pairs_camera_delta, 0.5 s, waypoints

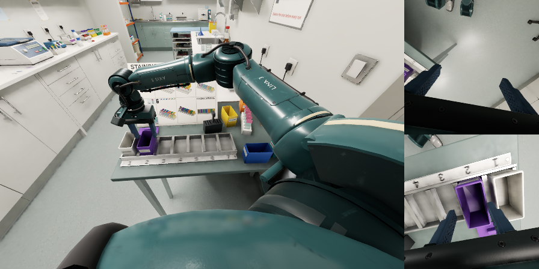R -222 0 529, 0 72 70, -100 4 -4, 58. L -371 99 164, 0 71 70, -82 40 -40, 110. Base. Head -34 45. Camera 468, 0 -71 -70

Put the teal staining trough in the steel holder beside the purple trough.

R: position x=+195 y=-10 z=-16 rotation rx=-0.1 ry=+22.1 rz=+21.8 | L: position x=+0 y=+0 z=+0 | base forward=+0 left=+0 turn_left=+0.0
